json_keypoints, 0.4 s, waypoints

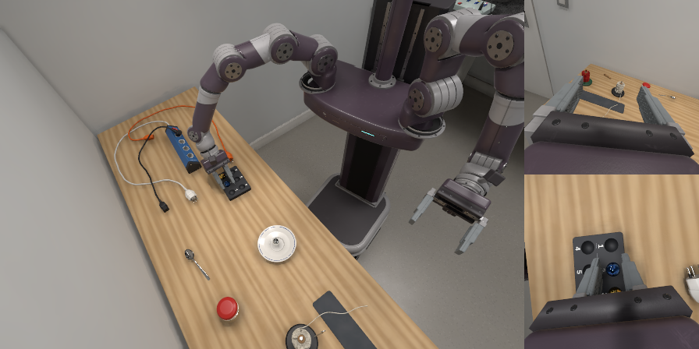R 499 -297 835, 14 52 -85, 97 -26 0, 35. L 401 360 1096, 99 -6 -16, -5 -100 5, 94. Base. Camera 803 296 1719, -38 -46 -80, -65 75 -12
{"right": {"points": [482.3, -358.9, 936.9, 471.9, -290.0, 835.4, 525.3, -304.2, 835.4]}, "left": {"points": [283.0, 367.6, 1114.6, 398.3, 303.5, 1098.7, 404.4, 417.2, 1092.9]}, "base": [0.0, 0.0, 0.000]}

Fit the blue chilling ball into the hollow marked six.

{"right": {"points": [482.1, -358.9, 937.1, 479.8, -292.2, 835.5, 517.2, -302.1, 835.5]}, "left": {"points": [283.0, 367.7, 1114.4, 398.3, 303.5, 1098.7, 404.4, 417.2, 1092.9]}}
